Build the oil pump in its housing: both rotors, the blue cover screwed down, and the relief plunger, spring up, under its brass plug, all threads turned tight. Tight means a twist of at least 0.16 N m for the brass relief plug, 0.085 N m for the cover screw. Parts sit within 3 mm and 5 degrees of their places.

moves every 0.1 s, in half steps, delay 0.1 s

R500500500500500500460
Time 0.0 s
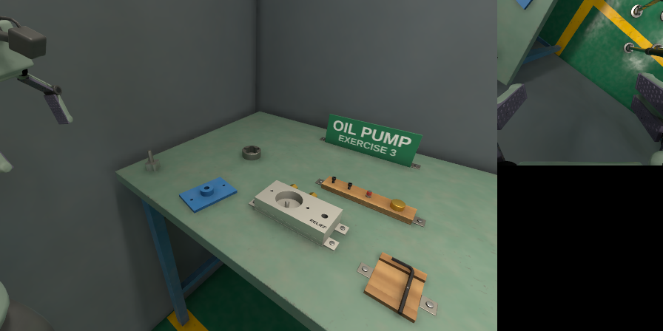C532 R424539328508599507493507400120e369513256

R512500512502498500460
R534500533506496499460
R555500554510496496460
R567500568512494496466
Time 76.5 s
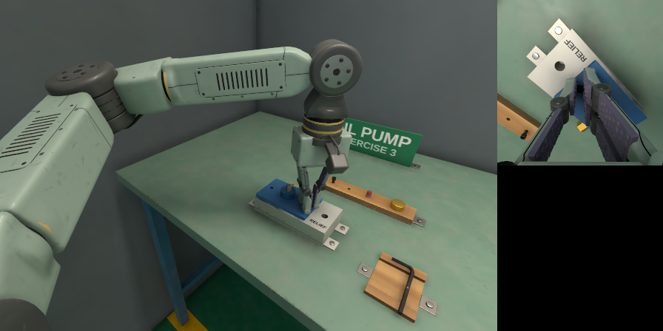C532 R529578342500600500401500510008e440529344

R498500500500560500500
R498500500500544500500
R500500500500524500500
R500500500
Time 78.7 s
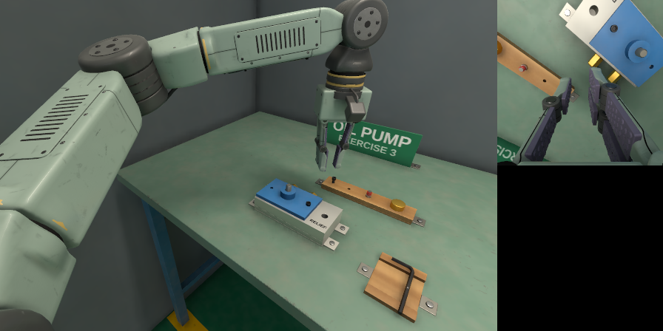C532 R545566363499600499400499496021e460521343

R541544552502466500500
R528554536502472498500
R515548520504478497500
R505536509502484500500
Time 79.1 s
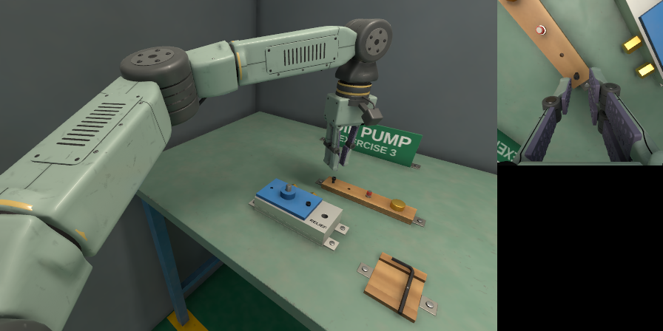C532 R552575373500600499404500473021e468525343

R502522502502490500500
R500514500
hold
R500502500
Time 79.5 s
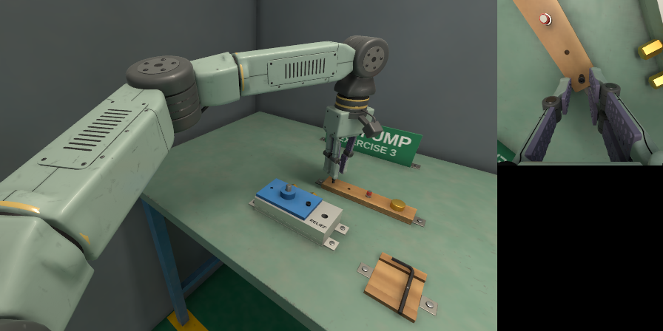C532 R553579374500600500406500467021e468527343

hold
hold
R500512500500496500500
R500520500500494500500
R500520500
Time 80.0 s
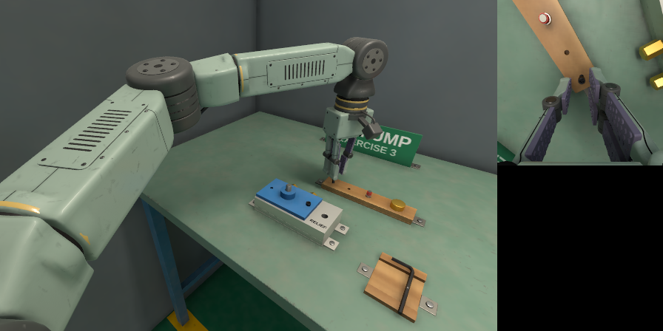C532 R553581374500600500406500465021e468528344

R500512500
hold
hold
R500500500500500500479
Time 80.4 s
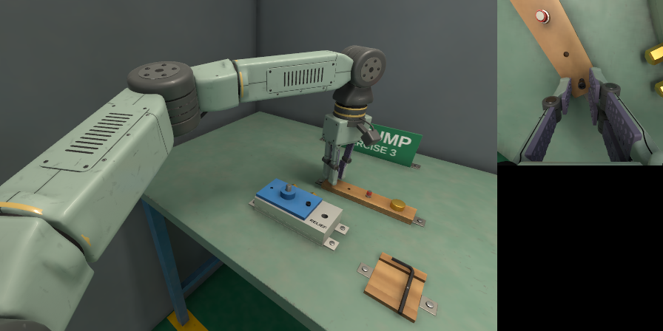C532 R553583374500600500406500465021e468529344

hold
hold
hold
hold
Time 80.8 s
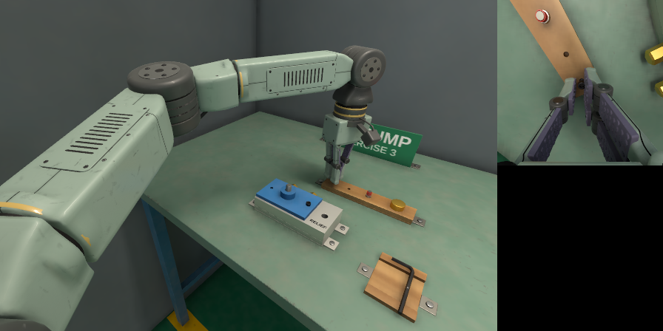C532 R553583374500600500406500465006e468529344

hold
hold
hold
hold
